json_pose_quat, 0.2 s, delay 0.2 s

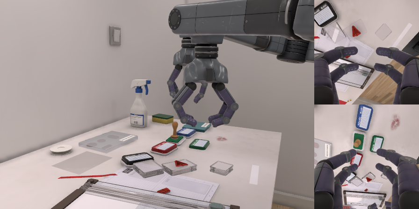R 753 15 183, 1 0 -100, -97 -26 -1, 50, tips 22 -34 176, 22 35 176, -22 34 176, -22 -34 176. L 616 266 150, 0 0 -100, -88 -48 0, 40, tips 22 29 156, 22 -29 156, -22 -29 156, -22 29 156. Camera 420 934 331, 44 -88 -18, -89 -45 2
{"right": {"position": [0.753, 0.015, 0.183], "rotation": [0.003, -0.793, 0.610, -0.005], "gripper": 0.050, "thumb": [0.022, -0.034, 0.176], "index": [0.022, 0.035, 0.176], "middle": [-0.022, 0.034, 0.176], "ring": [-0.022, -0.034, 0.176]}, "left": {"position": [0.616, 0.266, 0.150], "rotation": [0.001, -0.860, 0.510, -0.002], "gripper": 0.040, "thumb": [0.022, 0.029, 0.156], "index": [0.022, -0.029, 0.156], "middle": [-0.022, -0.029, 0.156], "ring": [-0.022, 0.029, 0.156]}}

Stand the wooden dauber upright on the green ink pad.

{"right": {"position": [0.747, 0.014, 0.188], "rotation": [0.000, -0.793, 0.610, -0.002], "ring": [-0.022, -0.035, 0.176]}, "left": {"position": [0.617, 0.266, 0.150], "gripper": 0.039, "thumb": [0.022, 0.030, 0.156]}}
